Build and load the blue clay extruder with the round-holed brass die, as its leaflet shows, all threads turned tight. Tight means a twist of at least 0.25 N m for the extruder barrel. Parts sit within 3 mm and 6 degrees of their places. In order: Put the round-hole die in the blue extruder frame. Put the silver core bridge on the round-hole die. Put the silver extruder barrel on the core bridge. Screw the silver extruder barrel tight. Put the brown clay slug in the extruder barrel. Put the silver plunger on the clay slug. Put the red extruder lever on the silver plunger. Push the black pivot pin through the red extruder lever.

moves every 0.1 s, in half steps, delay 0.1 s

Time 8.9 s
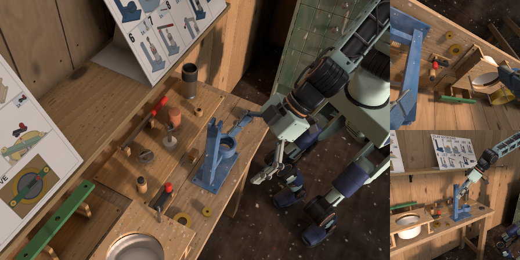C550 R538691383445582482532500405138e633601454

R500542500e500542500
R500544500e500542500
R500540500e500542500
R500542500e500542500
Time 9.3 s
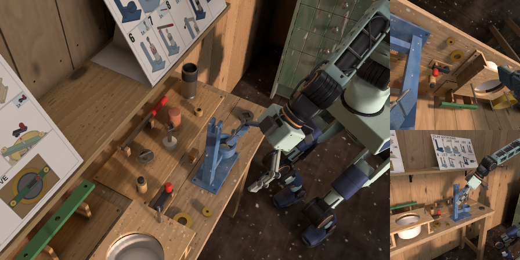C550 R538699383445582482532500405138e633608454

R500540500e500542500
R500540500e500540500
R500536500e502540501
R500526500e502538504
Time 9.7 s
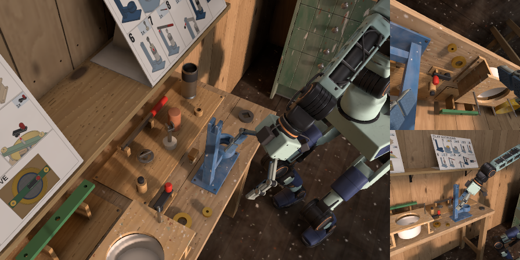C550 R538709383445582482532500405138e633619454

R500514500e502524504
R500504500
hold
hold
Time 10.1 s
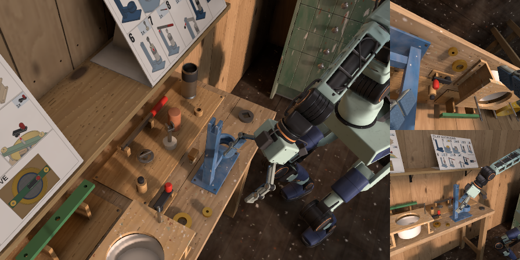C550 R538711383445582482532500405138e634622455

hold
hold
R490512489500500500460
R480522475500500500460
R466534461500498500460
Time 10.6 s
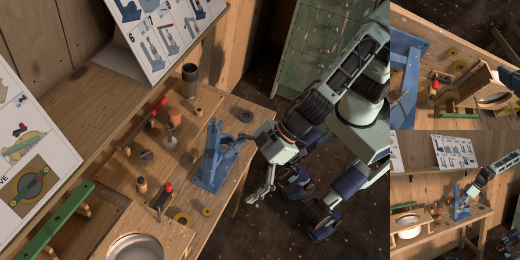C550 R537713382445582482532500405135e631623452

R455542452500498500460
R442552453499498502461
R435554460499498502500
R427552476
